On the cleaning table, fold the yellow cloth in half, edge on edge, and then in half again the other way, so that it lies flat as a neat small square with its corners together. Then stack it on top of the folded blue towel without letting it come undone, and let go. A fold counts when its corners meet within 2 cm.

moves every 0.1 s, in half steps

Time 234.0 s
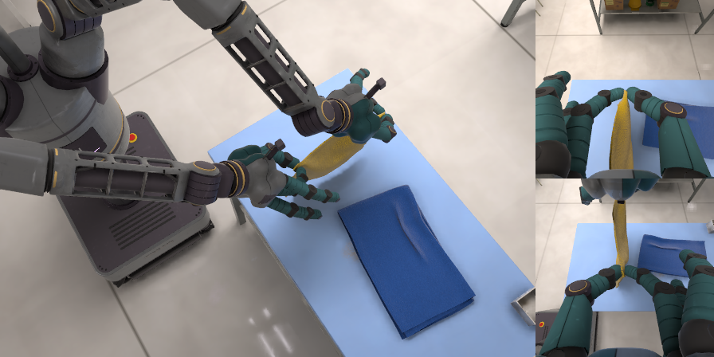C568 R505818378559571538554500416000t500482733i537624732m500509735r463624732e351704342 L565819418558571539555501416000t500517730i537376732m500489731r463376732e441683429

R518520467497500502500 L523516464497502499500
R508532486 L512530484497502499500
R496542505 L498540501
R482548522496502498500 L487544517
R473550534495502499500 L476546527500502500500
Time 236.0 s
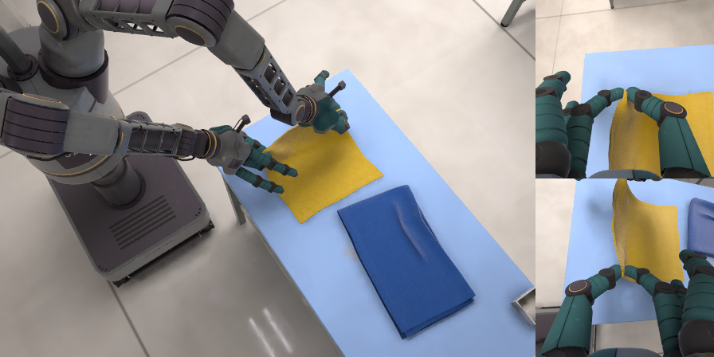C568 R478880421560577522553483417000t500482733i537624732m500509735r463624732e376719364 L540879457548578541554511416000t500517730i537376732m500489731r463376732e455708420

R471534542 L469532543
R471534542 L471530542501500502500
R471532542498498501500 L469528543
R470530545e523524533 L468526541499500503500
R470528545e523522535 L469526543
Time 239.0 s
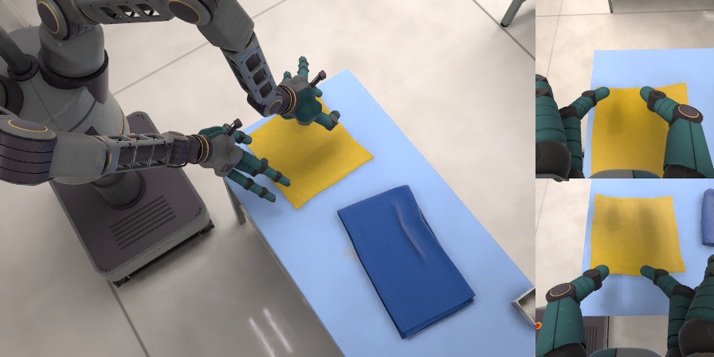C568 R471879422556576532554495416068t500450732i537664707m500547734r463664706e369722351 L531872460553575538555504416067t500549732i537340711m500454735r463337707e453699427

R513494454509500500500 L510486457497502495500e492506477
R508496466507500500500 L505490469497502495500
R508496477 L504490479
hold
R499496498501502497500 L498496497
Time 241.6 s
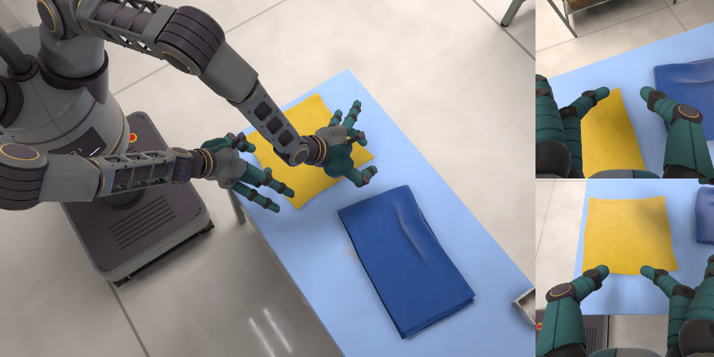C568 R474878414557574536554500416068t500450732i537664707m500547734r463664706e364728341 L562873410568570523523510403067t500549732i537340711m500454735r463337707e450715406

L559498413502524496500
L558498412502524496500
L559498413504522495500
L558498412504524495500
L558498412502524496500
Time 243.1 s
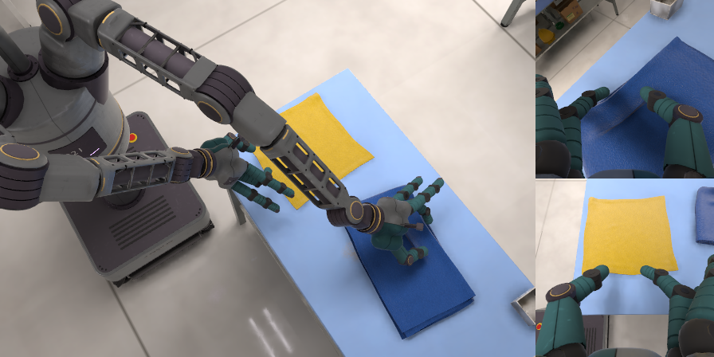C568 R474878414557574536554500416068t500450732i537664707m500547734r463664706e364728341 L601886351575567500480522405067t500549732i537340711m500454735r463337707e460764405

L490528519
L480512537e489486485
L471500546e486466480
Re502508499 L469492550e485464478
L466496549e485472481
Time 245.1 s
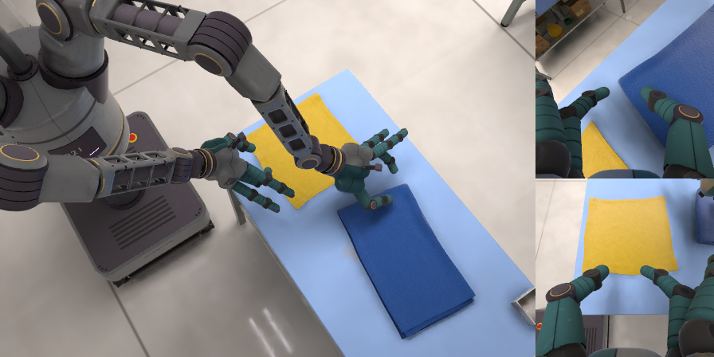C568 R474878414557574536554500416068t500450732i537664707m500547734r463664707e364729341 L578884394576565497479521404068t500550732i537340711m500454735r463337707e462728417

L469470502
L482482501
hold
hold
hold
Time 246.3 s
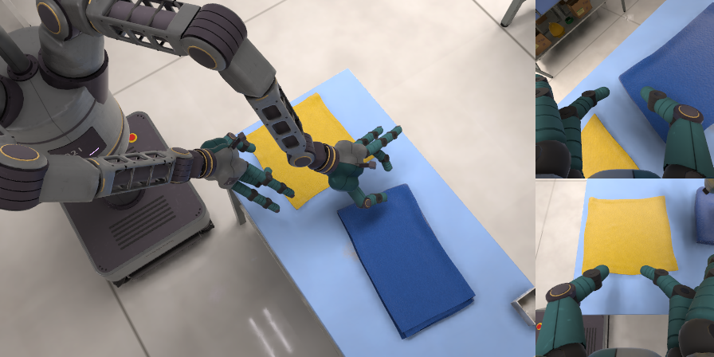C568 R474878414557574536554500416068t500450732i537664707m500547734r463664706e364728341 L573880394576565498480521404068t500550732i537340711m500454735r463337707e460723416

hold
L484498493501496502500
L468502484501492502500
L452504472502488503500
L445508469501484506500e455514425
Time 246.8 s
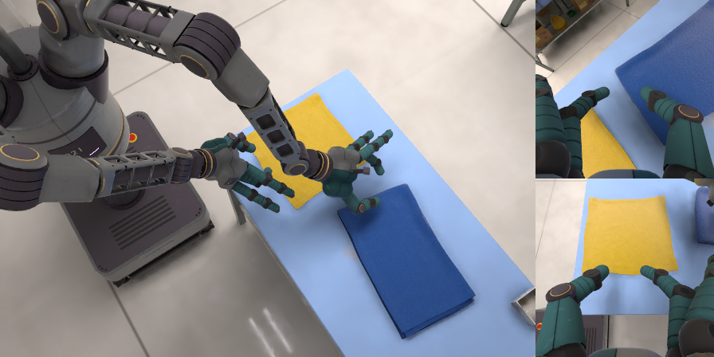C568 R474878414557574536554500416068t500450732i537664707m500547734r463664707e364728341 L566881390574567503485520403068t500550732i537340711m500454735r463337707e457723410

L442508464501480506500e450518420
L443512465503482505500e455522429
L455516473504486502500
L469522483504492502500
L480528493501496502500
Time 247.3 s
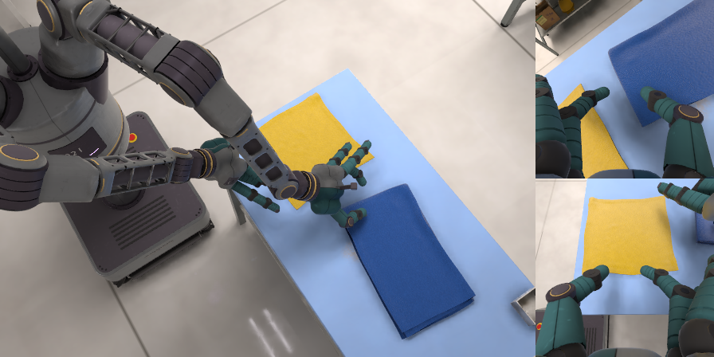C568 R474878414557574536554500416068t500450732i537664707m500547734r463664706e364728341 L555886384570570512496521402068t500550732i537340711m500454735r463337707e447726396

L488528495
L483520491500500500500
L477506483
L472498479
L473498481t500500499
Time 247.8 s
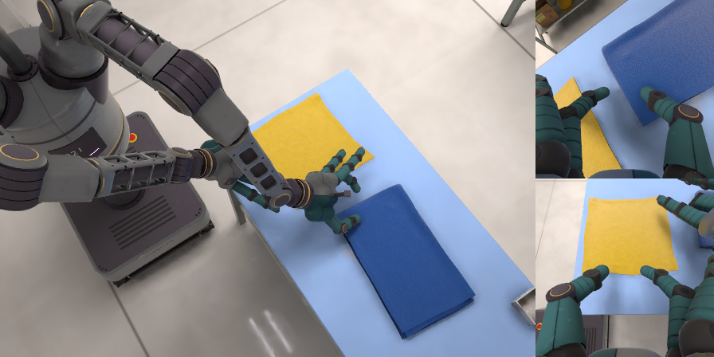C568 R474878414557574536554500416068t500450732i537664707m500547734r463664706e364728341 L550891379570570512497521402067t500549732i537340711m500454735r463337707e446730393

L473498481
L473498481
L473496481
L473494481
L476492482
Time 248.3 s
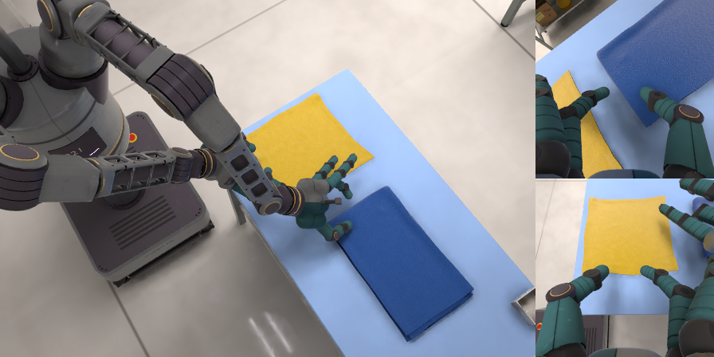C568 R474878414557574536554500416068t500450732i537664707m500547734r463664707e364728341 L544891374570570512497521402066t500548731i537340711m500454735r463337707e443729390

L477488483t500502501
L485472490
L493454500
L497444511497494499500
L499446523493488500500t500499500
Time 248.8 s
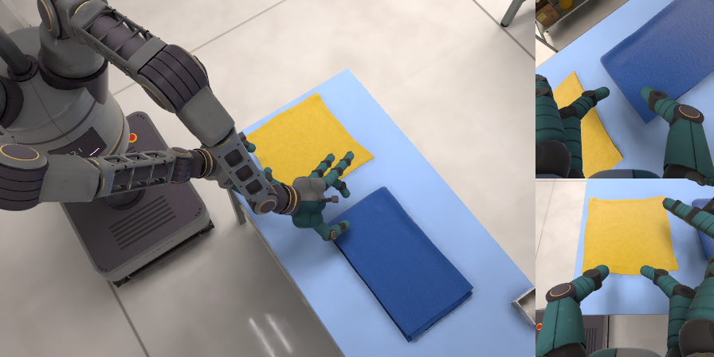C568 R474878414557574536554500416068t500450732i537665706m500547734r463664707e364728341 L541882373570570513499519402068t500550732i537340711m500454735r463337707e440722391

L501452538488482500500
L505458553484476500500
L504460567481470499500
L500464581481468499500
L495472593486472499500e514472536
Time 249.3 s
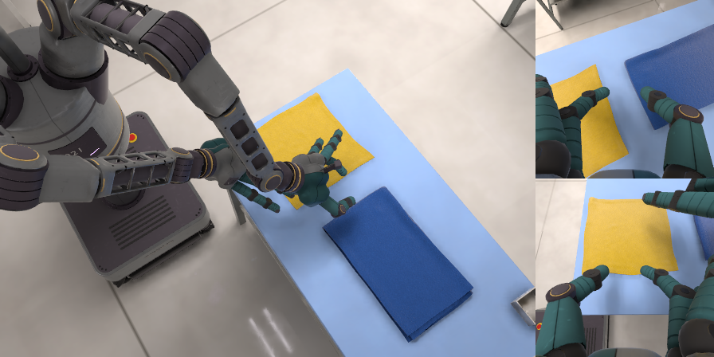C568 R474878414557574536554500416068t500450732i537665706m500547734r463664707e364729341 L542873390567573517523502403068t500550732i537340711m500454735r463337707e443710401

L490484603491474500500
L485498607497478502500
L485506610501480502500
L482510609503482501500
L481508608503482501500
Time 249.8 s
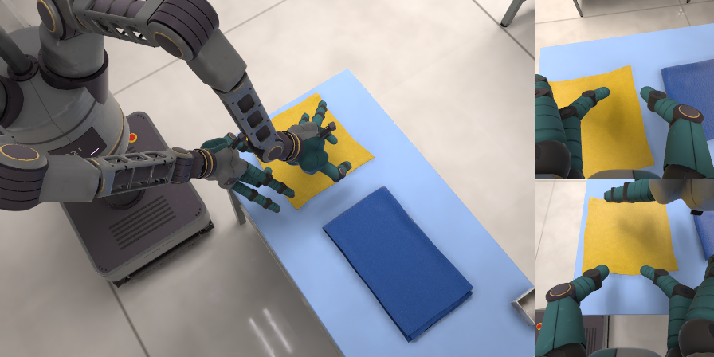C568 R474878414557574536554500416068t500450732i537665706m500547734r463664707e364729341 L538874419562574526540499408068t500550732i537340711m500454735r463337707e448705411

L482508605501482502500
L482510602501482502500
L482508593503484501500
L485504578503488501500
L488502560501490502500
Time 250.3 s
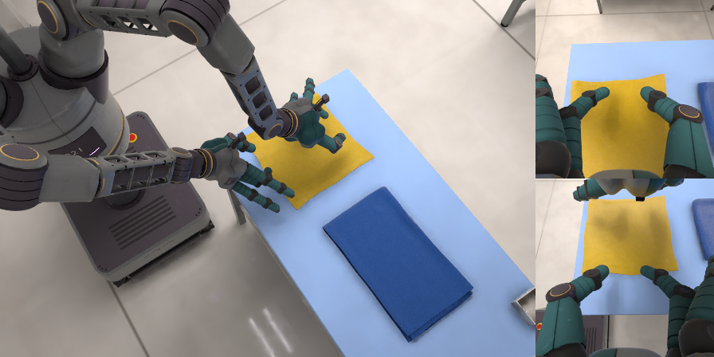C568 R474878414557574536554500416068t500450732i537665706m500547734r463664707e364729341 L534877443557574535552500414068t500550732i537340711m500454735r463337707e453706419

L493500543500492500500
L493498525
hold
hold
hold
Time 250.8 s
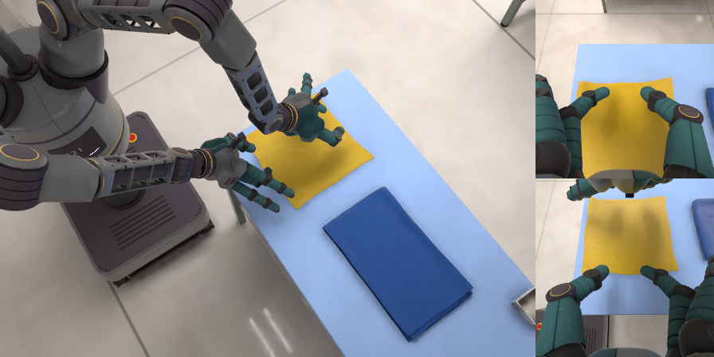C568 R474878414557574536554500416068t500450732i537665706m500547734r463664706e364729341 L534878448557574536554500416068t500550732i537340711m500454735r463337707e454706421

hold
L498496501
L498498501
L498498501
hold
L498496501
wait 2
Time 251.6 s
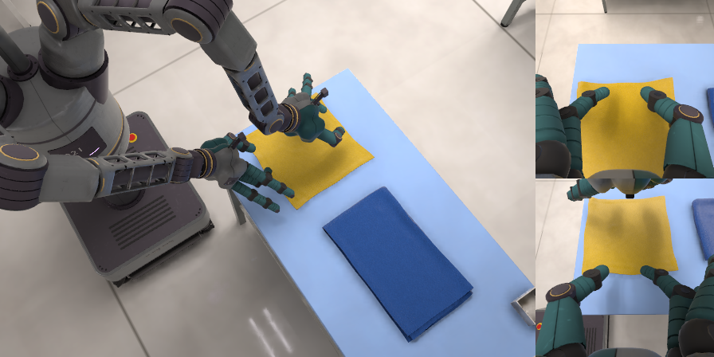C568 R474878414557574536554500416068t500450732i537665706m500547734r463664707e364729341 L534878448556574536554500416068t500550732i537340711m500454735r463337707e454706421

R501500502t500506500m500495500 L499500503t500494500i500495496m500506500
R503506501t500511500m500489500 L503504505t500488500m500512500
R504512502499500503500t500512500m500488500 L506508506498498501500t500487500m500513500
R505516504t500512500m500488500 L507512508t500487500m500512500
R509520504499500503500t500503499i500499501m500496499r500499501 L508516509498498504500t500496499i500501500m500506498r500500499
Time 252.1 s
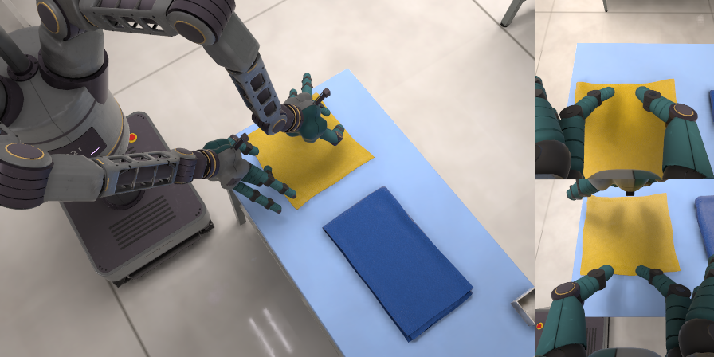C568 R475881414556575536554501416047t500461732i537665706m500536734r463664707e366731343 L535880448556575536555500416045t500539732i537336707m500465735r463337707e456709421

R510522501497500502500t500511497i500493506m500484495r500495504 L508520509t500488496i500504504m500518494r500503503
R511524503497500502500t500504500i500499500m500497500r500500499 L510520510497500502500t500498499i500499499m500503499r500499498
R512528505498500504500t500506498i500498502m500492498r500498501 L511524512497500502500t500491498i500504504m500512497r500499499
R512530505t500514496i500493505m500481494r500493506 L512524514497500502500t500502502i500498498m500493503r500496496
R513526502497502502500t500500501i500502498m500500501r500502499 L509522508497500502500t500498500i500501501m500502500r500499500
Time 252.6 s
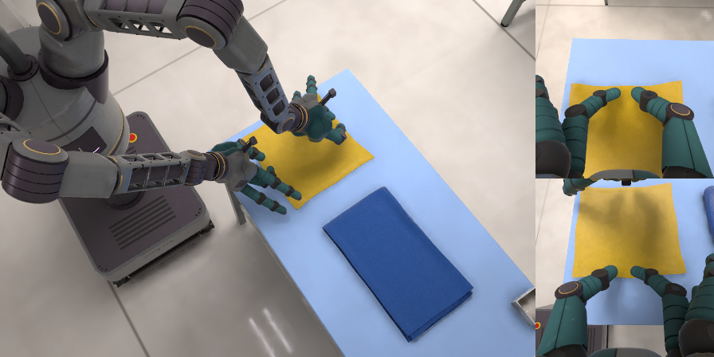C568 R480890415553577535554501416020t500472729i537660710m500521731r463660709e371736347 L539888452553577535556499417021t500528730i537338709m500479732r463338709e460714423

R508524502t500506499i500497502m500493499r500497503 L505518509497498502500t500504502i500498497m500492503r500498498
R505518501498502501500t500492503i500507494m500514505r500505495 L504514507i500495496
R500516500r500503497 L502512503498500501500
R500514500498500501500t500494502 L501512502i500494494r500499499
R501512502 L501512502i500497497
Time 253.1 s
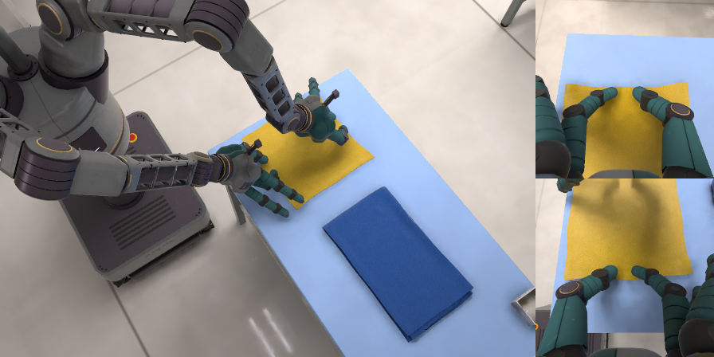C568 R481896415552578534554501416029t500470731i537663707m500527734r463663708e374740350 L541893453552578535557499418032t500532732i537337708m500472734r463336707e462719424

R501512502 L499512503m500499500
R501512502 L499512503i500495496
R498512501 L498510501
R498510501 L497508502i500498498
R497512499 L497508502
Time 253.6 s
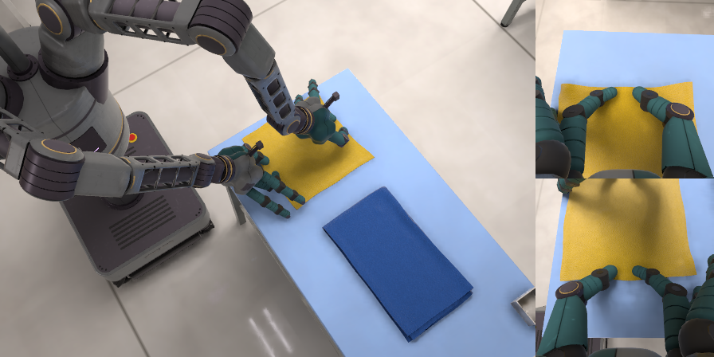C568 R482899415552578534554501416031t500469731i537664707m500529734r463664707e375743350 L542897453552578535557499418032t500532732i537335706m500471734r463336707e463722424

R497514499m500501501 L497510502
Rt500498501 L497508502499500503500
hold
hold
Rt500501501m500499501 Lt500498500m500502500
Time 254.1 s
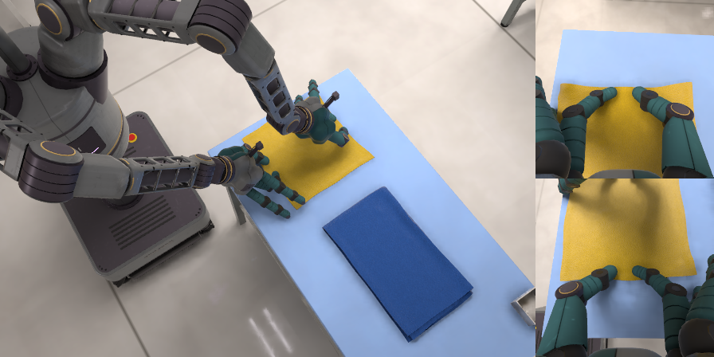C568 R482899415552578535554502416031t500469731i537664707m500529734r463664707e375744350 L542897453552578534557498418032t500531732i537336707m500471734r463336707e464722425

Rt500507501m500493501 Lt500493500m500508500
Rt500510501m500489501 Lt500489500m500511500
Rt500511500m500489500 L495508503t500489500m500511500
Rt500510497i500497503m500486495r500496503 Lt500491497i500504503m500512496r500504503
R498514497t500521492i500493506m500472487r500490508 Lt500481492i500509507m500527488r500509508
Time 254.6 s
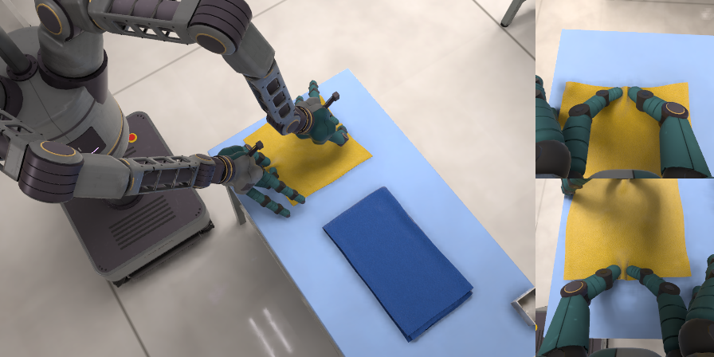C568 R482899416552578535554502416006t500478731i537663708m500513732r463662708e375744350 L542897453552578534557498418006t500521730i537339709m500486732r463338708e464723425

R497512495t500526489i500490508m500465482r500490508 Lt500474488i500510508m500536481r500510508
R496502498t500522491i500490508m500472486r500490508 L496496505t500478491i500510508m500530485r500510508
R495494499t500520492i500492506m500474487r500493505 L495490503i500509506m500528485r500507506
R496490500t500511495i500499501m500486493r500496503 L498486501t500489495i500502501m500517492r500503503
R497490502t500493499i500507494m500508500r500503498 L498484501t500508500i500491494m500493500r500495496
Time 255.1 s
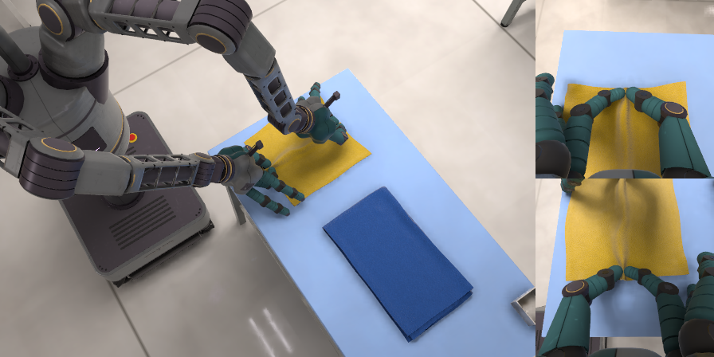C568 R482899415552579533554500416001t500481730i537651717m500510731r463654714e375742351 L541896453551579534557499418000t500517730i537351718m500489731r463345715e463721424

Rt500481501i500512490m500525503r500509493 L497490502t500520502i500487490m500476503r500491492
R497496502t500478502i500511491m500528504r500509493 L496496500t500523502i500489491m500473504r500491492
R498500501t500483502 L497500499i500495495
R498502501t500493501m500508501 L498502501t500508501i500494494m500492501
R497506499m500501500 L497506502i500494494
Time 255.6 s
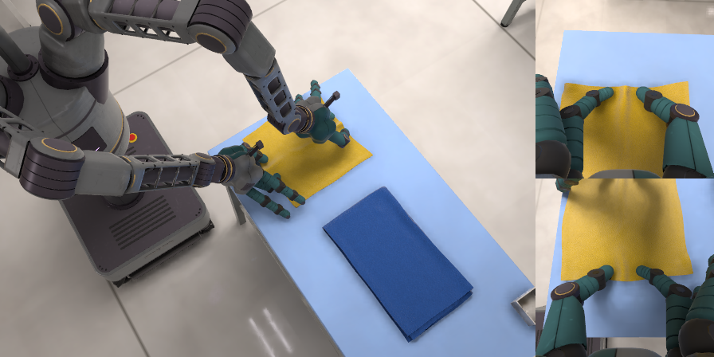C568 R482899415552579534554501416048t500461732i537665706m500538734r463664706e375742351 L541896453551579534557499418049t500540732i537342712m500463734r463336707e463721424

R496508500 L497508502
R496510500t500501500i500499501m500497500r500499501 L498506501t500498500i500494495m500503500r500501501
R498512501t500504499i500493506m500493498r500494505 L498508501t500495499i500498498m500509498r500508507
R497512499t500506498i500490508m500489497r500490508 Lt500492498i500505504m500514497r500510508
R497512499t500513497i500490508m500481494r500490508 Lt500484496i500508506m500523493r500510508
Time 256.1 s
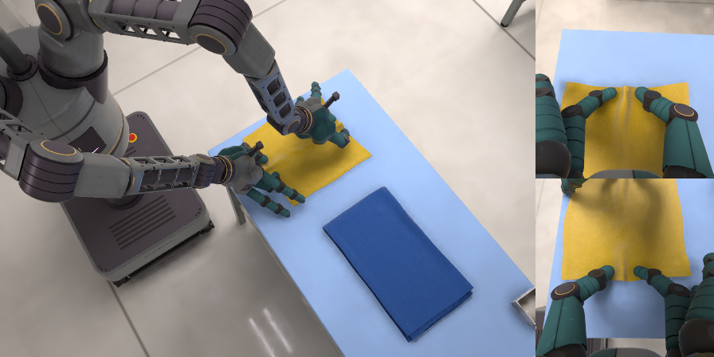C568 R482899416552578535554501416040t500462731i537659711m500531732r463661710e375744350 L542897453552578534557498418039t500537731i537344714m500470733r463340711e464722425

Rt500522494i500490508m500471490r500490508 Lt500476492i500507505m500532487r500510508
Rt500524492i500490507m500470488r500490508 L497506502t500476492i500505503m500530487r500510508
Rt500521494i500489507m500477491r500490508 Lt500481494i500502501m500521492r500510508
R495504503t500517495i500489507m500482493r500490508 L498500501t500484495i500499500r500510508
R495496503i500489507r500490508 L500492500t500483495i500497498m500519493r500510508
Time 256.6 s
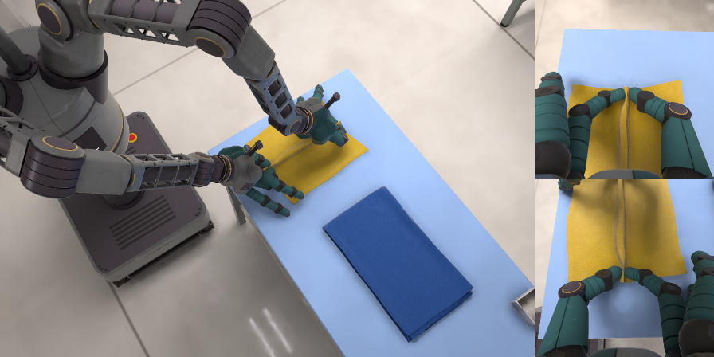C568 R482900415553579532554499416002t500480727i537641723m500510727r463655714e376743352 L541897454550579535557501418002t500521728i537359725m500491727r463346715e463723423

R495488503t500517494i500489506m500480492r500490508 L500484500t500482494m500520492r500510507
R497476502t500517494i500489506m500478491r500490507 L500472500t500481493i500501500m500522491r500510507
R497464502t500518493i500489506m500477490r500489507 L500462500t500480492i500503502m500523490r500508505e492478502
R497456499t500517494i500491505m500479492r500492505 L497456499t500482493i500505503m500521491r500510506
R497458499t500513496i500490504m500485495r500489507 L496458500t500486495i500507504m500515495r500511506
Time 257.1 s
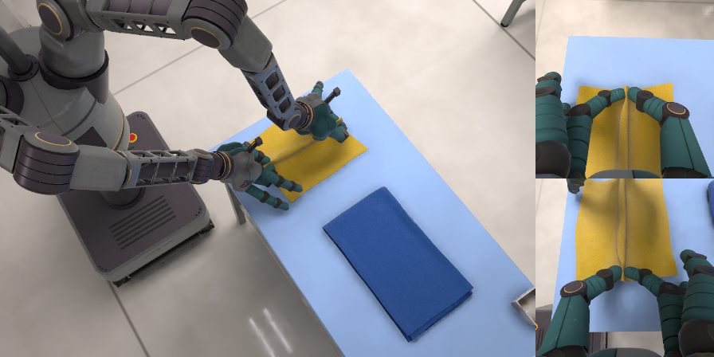C568 R482892415552579533554500416002t500480729i537625732m500510729r463641724e374737352 L541890453551579534557499418002t500520729i537362726m500490728r463361725e461716424

R498466501t500508498i500493503m500492498r500489506 L499464503t500491497m500508498r500511506
R499478503t500511496i500497501m500488496 L499476503t500490497i500504502m500509498r500509505
R498488501 Li500504502r500508504
Rt500508497m500492497r500495502 Lt500491497m500507498r500505502
Ri500502499 Lt500490497r500502500
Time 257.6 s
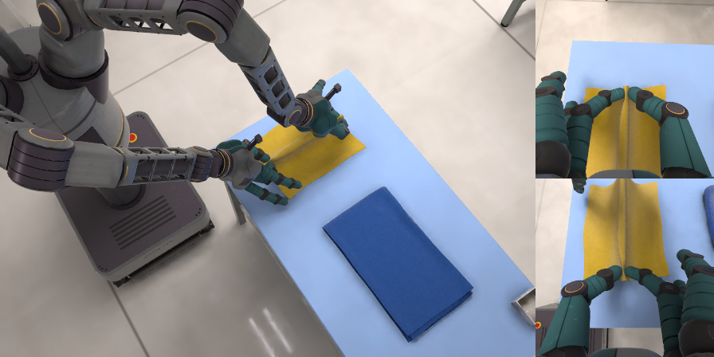C568 R482889415552579534554501416003t500480730i537621734m500512730r463630730e373733352 L541886453551579534557499418003t500521731i537368730m500490730r463374732e459712425

Rr500496502 Li500502500m500508498r500501500
Ri500503499r500496501 Lr500502501
Lt500490496i500502501m500509497r500502501
R497496499 Lt500489496i500505502m500510497
hold
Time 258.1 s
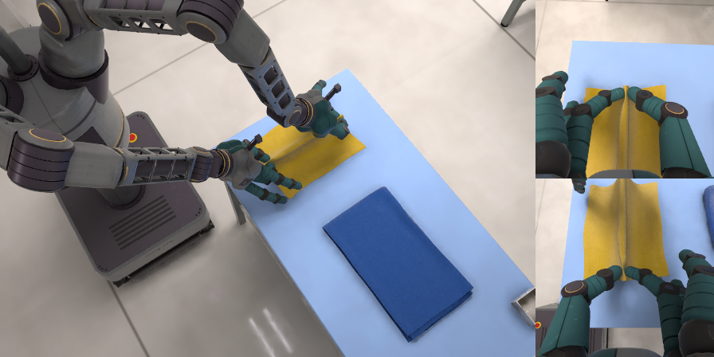C568 R482889415552579534554501416003t500480730i537624732m500512730r463623732e373733352 L541886453551579534557499418003t500521731i537373732m500490731r463376733e459712425

Li500503501
Li500501500
hold
Rm500491497 Lt500488495
hold
Rt500509497
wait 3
Rt500509497m500490496
hold
R498502501 L497502499
R498514501m500489496 L497516499
R497524499 L497530502
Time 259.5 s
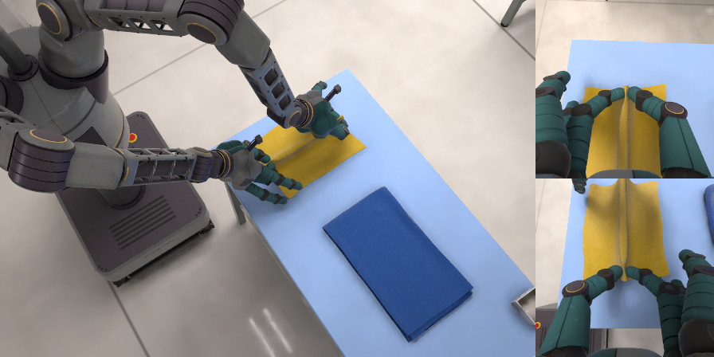C568 R482890415552579534554501416003t500481730i537624732m500512731r463624732e374735352 L541888453551579534557499418002t500521731i537376732m500490731r463376733e460714424

R497526499t500509497 L497534502
R497522499 L496530500t500487495m500512495
R497516502 L497520499t500484493m500516493
R496510500t500511496m500486495 L496516500t500487494i500497499m500513494r500498499
R497510499t500514495m500482493 L497510502t500499497i500483491m500499499r500492496
